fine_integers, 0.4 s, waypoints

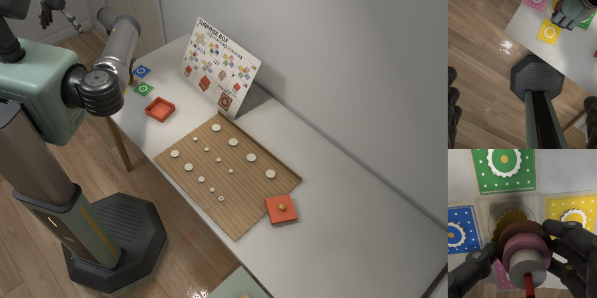R 580 61 72, -6 2 -100, -96 27 6, 52, tips 0 -33 145, 23 29 146, 0 37 147, -23 30 146. L 449 184 396, 0 0 -100, 0 -100 0, 126, tips 0 76 145, 23 -74 147, 0 -74 147, -23 -74 147. Base. Camera -494 -779 1252, 55 17 -82, 31 -95 1
58017,6134,7227,18789,-24715,-816,5216,0,-3270,14461,2303,2906,14606,0,3716,14661,-2303,2968,14586,44876,18418,39600,31406,2,-44,12610,0,7574,14486,2303,-7407,14654,0,-7407,14654,-2303,-7407,14654,0,0,0

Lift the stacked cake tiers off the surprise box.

57630,6263,8097,18784,-24695,-837,3753,0,-2074,14230,2303,2583,14560,0,2489,14468,-2303,2652,14574,44886,18427,39592,31414,3,-42,12610,0,7575,14485,2303,-7409,14653,0,-7409,14653,-2303,-7409,14653,0,13,-3
